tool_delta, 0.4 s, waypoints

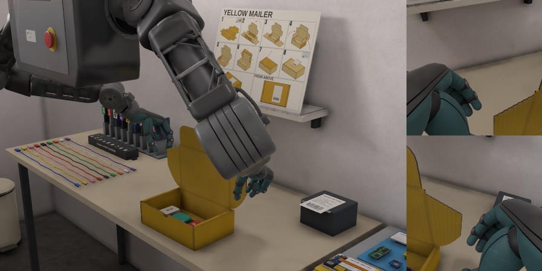R 99 518 1211, -30 90 31, 73 1 68, 32, tips 15 24 124, 24 72 125, 7 71 125, -10 40 65. L -136 490 1527, 31 89 -33, -73 0 -69, 36, tips 15 -21 124, 24 -72 126, 6 -72 126, -10 -40 66. Base. Camera 1440, 0 29 96, 100 1 0

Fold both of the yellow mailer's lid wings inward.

R544542497500504498492t500503500i500495500m500496500r500500501 L521500520500500500488t500495500i500506500m500506500r500500500 B500500500
